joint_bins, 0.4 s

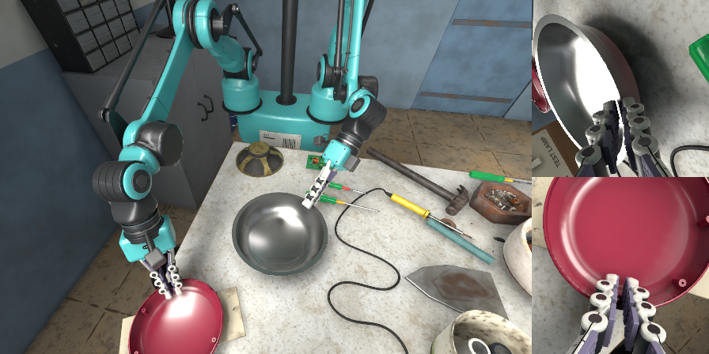R joints -2 55 112 11 73 146, 797 -101 44, 28 19 -94, 56 -83 0, 6. L joints 13 16 152 36 61 34, 527 158 70, 58 -39 -71, -59 40 -70, 5. Torso joints 35. Camera 943 145 579, -67 -17 -72, -22 97 -2

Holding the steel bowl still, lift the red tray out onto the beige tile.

128 128 128 128 128 128 39 128 127 126 127 129 129 103 128
